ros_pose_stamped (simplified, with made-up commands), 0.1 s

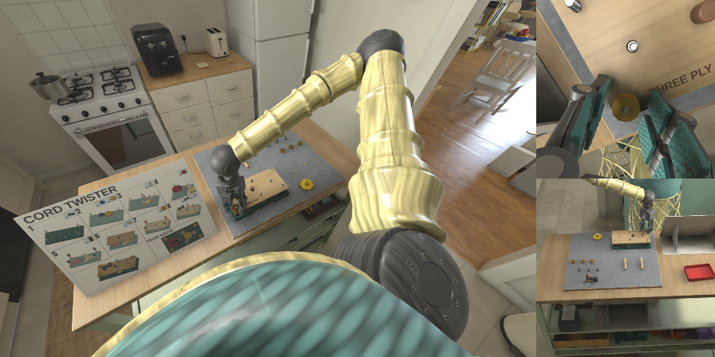R 492 -176 986, 0 0 -100, -73 -68 0, 42. Base. Head -36 50. Camera 113 -46 1594, 52 -38 -76, -59 -81 0
pose: {position: {x: 0.4919, y: -0.1760, z: 0.9864}, orientation: {x: -0.916, y: 0.401, z: 0.000, w: 0.001}}
gripper: {position: 0.0417}
base: {forward: 0.0000, left: 0.0000, turn_left: 0.000}
head: {pan: -0.629, tilt: 0.868}

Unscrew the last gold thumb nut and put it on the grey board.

pose: {position: {x: 0.4920, y: -0.1764, z: 0.9862}, orientation: {x: -0.916, y: 0.401, z: 0.000, w: 0.002}}
gripper: {position: 0.0017}
